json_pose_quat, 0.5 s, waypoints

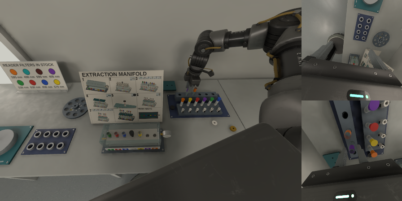R 503 -428 104, 0 0 -100, -94 34 0, 30. L 420 419 380, -1 0 -100, 92 -39 0, 110. Base. Head -21 52. Camera 120 -27 627, 57 -22 -79, -36 -93 0
{"right": {"position": [0.503, -0.428, 0.104], "rotation": [0.002, -0.576, 0.818, 0.000], "gripper": 0.030}, "left": {"position": [0.420, 0.419, 0.380], "rotation": [0.000, 0.833, 0.553, -0.003], "gripper": 0.110}, "base": [0.000, 0.000, 0.000], "head": [-0.370, 0.906]}

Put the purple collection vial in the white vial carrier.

{"right": {"position": [0.503, -0.428, 0.095], "gripper": 0.012}, "left": {"position": [0.420, 0.420, 0.380]}, "head": [-0.369, 0.906]}
